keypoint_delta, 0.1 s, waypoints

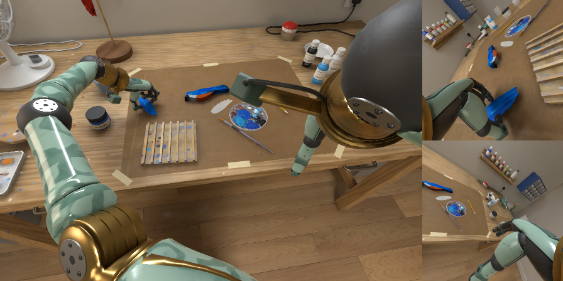R 137 231 164, 0 100 0, 60 0 80, 81, tips 13 -10 103, 18 89 104, 3 90 105. L -204 481 492, 2 100 -2, -75 0 -66, 18, tips 14 -15 91, 15 -55 91, 5 -37 54. Camera 491, 0 81 59, 100 0 0

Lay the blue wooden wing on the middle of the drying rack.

R499500500501501500501501500 L499484500505501502497501497t499498499i500503499m500499500
